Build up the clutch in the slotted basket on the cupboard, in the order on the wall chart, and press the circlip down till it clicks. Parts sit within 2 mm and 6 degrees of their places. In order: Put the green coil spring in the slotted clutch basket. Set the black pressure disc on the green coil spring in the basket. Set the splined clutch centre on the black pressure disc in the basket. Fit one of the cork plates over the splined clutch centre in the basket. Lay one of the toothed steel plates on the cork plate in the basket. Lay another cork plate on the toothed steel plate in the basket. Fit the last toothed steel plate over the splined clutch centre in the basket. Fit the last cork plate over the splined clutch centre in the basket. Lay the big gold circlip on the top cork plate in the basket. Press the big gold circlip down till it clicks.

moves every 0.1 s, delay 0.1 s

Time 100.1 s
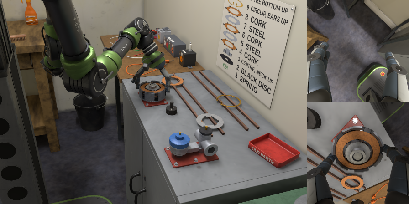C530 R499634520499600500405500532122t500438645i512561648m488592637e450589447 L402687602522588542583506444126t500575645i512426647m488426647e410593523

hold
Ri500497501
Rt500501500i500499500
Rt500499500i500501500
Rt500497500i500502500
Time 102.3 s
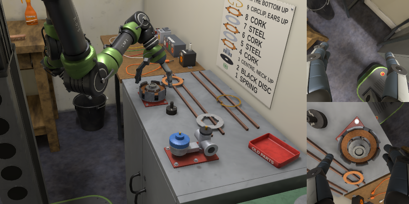C530 R502623518499600500405499531118t500432645i512567647m488567647e451589447 L402687602522588542583506444126t500575645i512426647m488426647e410593523

R538477463500497500500t500501500i500499500m500499500
R544489458500497500500t500499499
R546495456500496500500i500503499
R546498456499496500500
R546500456500495499500
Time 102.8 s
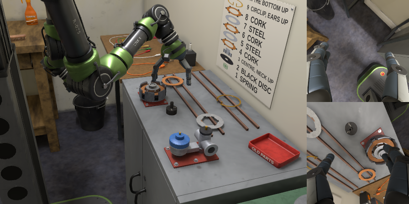C530 R521617501498600500403499526116t500433645i512566647m488566647e455590442 L402687602522588542583506444126t500575645i512426647m488426647e410593523

R545502456500496499500
R545505456500496499500
R544509457500496499500
R543515459500496499500
R539525463500496499500
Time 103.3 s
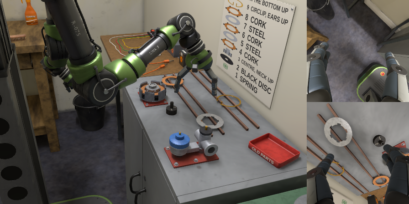C530 R541620484499600500402499520116t500433645i512566647m488566647e459590437 L402687602522588542583506444126t500575645i512426647m488426647e410593523

R533533468
R522535478500498499500
R512531487500498499500
R504521495
R500510498
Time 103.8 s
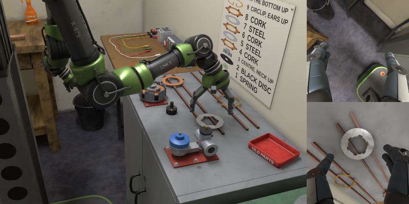C530 R551634475499600500401499516116t500433645i512566647m488566647e460590435 L402686602522588542583506444126t500575645i512426647m488426647e410593523

hold
hold
hold
R499503499
R499507499
R499511499
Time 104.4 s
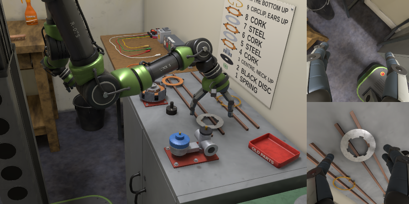C530 R551635475499600500401499516116t500433645i512566647m488566647e460590434 L402687602522588542583506444126t500575645i512426647m488426647e410593523

R499511500
R499510500
R499508499
hold
R500502499
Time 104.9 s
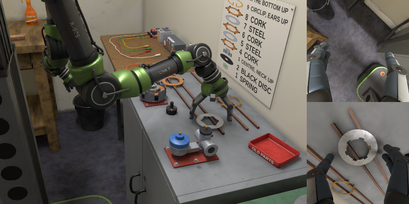C530 R551640475499600500401499516116t500433645i512566647m488566647e460590434 L402687602522588542583506444126t500575645i512426647m488426647e410593523

hold
hold
hold
R499499499t500509500i500495500
Rt500514502i500483503
Rt500515501i500483503
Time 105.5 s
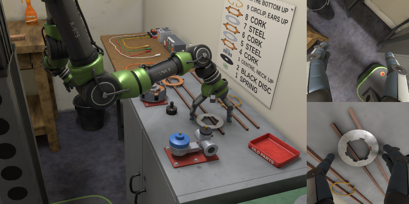C530 R551640475499600500401499516107t500440646i512561648m488566647e460590434 L402687602522588542583506444126t500575645i512426647m488426647e410593523

Rt500514500i500483502
Rt500510499i500483501
Rt500511498i500483500
Rt500512498i500483500
Rt500514498i500483500
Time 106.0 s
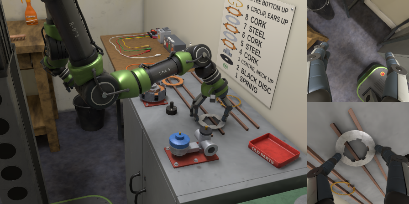C530 R551640475499600500401499516088t500452645i512547650m488566647e460590434 L402687602522588542583506444126t500575645i512426647m488426647e410593523

Rt500516498i500483499
Rt500518499
Rt500519499
Rt500500502
Rt500498502
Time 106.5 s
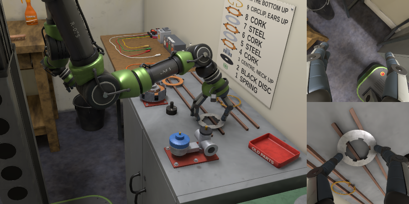C530 R551639475499600500401499516083t500456645i512545649m488566647e460590434 L402687602522588542583506444126t500575645i512426647m488426647e410593523

R498500499t500497502
R499489500
R498476501500501499500t500502500
R489462509500502499500t500506499
R477455519500503500500
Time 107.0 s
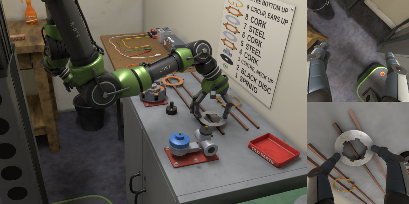C530 R550633476500600500401500517086t500449646i512539649m488566647e460590435 L402687602522588542583506444126t500575645i512426647m488426647e410593523

R465459530500504500500
R457469537500505500500
R453482542500505500500
R451490544500505501500
R451495545500505501500
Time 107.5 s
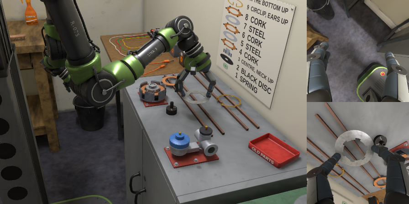C530 R532621491500600500403500523086t500450646i512539649m488566647e456590438 L402687602522588542583506444126t500575645i512426647m488426647e410593523

R450498545500506501500
R450499545500506501500
R450500545500505501500
R451501544501505501500
R453503541501504500500
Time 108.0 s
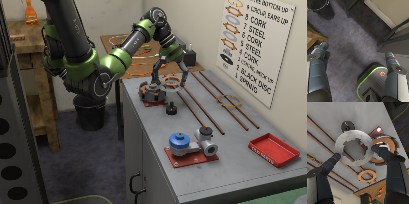C530 R508621512499600500405500532086t500450646i512539649m488566647e453589445 L402687602522588542583506444126t500575645i512426647m488426647e410593523

R463509531501503500500
R475515520500502500500
R488513509
R495507503
hold
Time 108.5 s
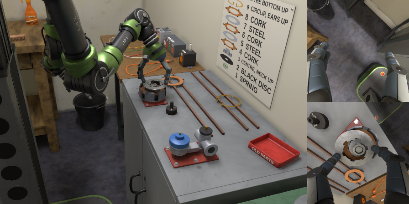C530 R500625520500600500406500534086t500450646i512539649m488566647e451589448 L402687602522588542583506444126t500575645i512426647m488426647e410593523

R499500499
hold
hold
R495499500
R492500501500501500500
R492500501
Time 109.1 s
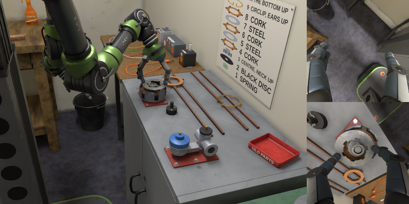C530 R499625520500600500406500535086t500450646i512539649m488566647e450589448 L402687602522588542583506444126t500575645i512426647m488426647e410593523

R495500500
R498500499
R499502499
R499504499
R499505499
